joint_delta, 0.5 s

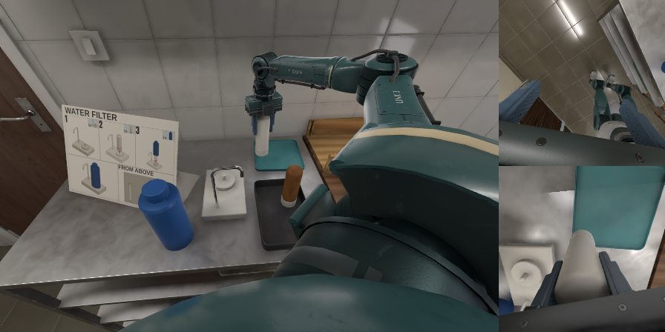R joints 102 74 -109 76 -85 84 -150, 451 -537 177, -1 -1 -100, -48 -88 1, 47. L joints -16 136 36 77 132 -109 15, 402 377 521, 0 0 -100, 0 -100 0, 110. Torso joints 476. Base. Head -48 43. Camera 85 -62 559, 49 -54 -68, -74 -67 0

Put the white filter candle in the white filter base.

R535472499624506520445490 L501499500502500500500500 B500500500 E501500
